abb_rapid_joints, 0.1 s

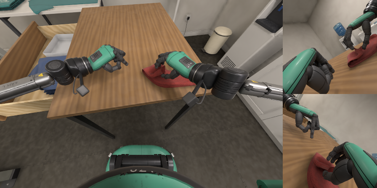R joints 91 76 -96 142 8 -30 73, 467 -80 885, 43 34 -83, 65 51 55, 30, tips 15 24 124, 21 69 125, 4 69 126, -13 69 122, -28 71 110. L joints 64 73 -70 126 -26 2 97, 500 69 891, 41 -58 -70, -41 57 -71, 0, tips 21 -44 81, 17 -48 125, 6 -44 74, -10 -40 66, -22 -39 60. Torso joints 162. Base. Head 0 46. Camera 177 0 1185, 51 0 -86, 0 -100 0
T_ROB_R: MoveAbsJ [91.4,76.5,-96.2,142.0,8.1,-29.7,73.1], vmax, fine, tool0;
T_ROB_R: g_MoveTo 29.8;
T_ROB_R: Set_thumb [14.7,24.4,124.4];
T_ROB_R: Set_index [20.7,69.1,125.3];
T_ROB_R: Set_middle [3.9,69.2,125.5];
T_ROB_R: Set_ring [-12.7,69.3,121.8];
T_ROB_R: Set_little [-27.8,71.3,109.6];
T_ROB_L: MoveAbsJ [63.9,72.5,-69.5,126.1,-26.0,1.7,96.9], vmax, fine, tool0;
T_ROB_L: g_MoveTo 0.0;
T_ROB_L: Set_thumb [21.1,-44.2,80.8];
T_ROB_L: Set_index [17.5,-48.1,124.7];
T_ROB_L: Set_middle [6.1,-43.8,74.4];
T_ROB_L: Set_ring [-10.0,-39.9,66.4];
T_ROB_L: Set_little [-22.1,-38.7,59.5];
Set_torso [161.6];
Set_base [0.0,0.0,0.0];
Set_head [0.1,45.9];

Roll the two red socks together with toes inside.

T_ROB_R: MoveAbsJ [97.4,76.5,-97.4,143.0,22.5,-32.8,64.3], vmax, fine, tool0;
T_ROB_R: g_MoveTo 30.1;
T_ROB_R: Set_thumb [14.9,24.2,124.3];
T_ROB_R: Set_index [20.7,69.3,125.3];
T_ROB_R: Set_middle [3.9,69.4,125.5];
T_ROB_R: Set_ring [-12.6,69.5,121.8];
T_ROB_R: Set_little [-27.9,71.5,109.6];
T_ROB_L: Set_thumb [21.1,-44.1,80.8];
T_ROB_L: Set_index [17.5,-47.9,124.7];
T_ROB_L: Set_middle [6.2,-43.1,74.7];
T_ROB_L: Set_ring [-10.0,-40.2,66.6];
T_ROB_L: Set_little [-22.3,-38.4,59.5];
Set_base [0.0,0.2,0.0];
Set_head [0.1,45.8];
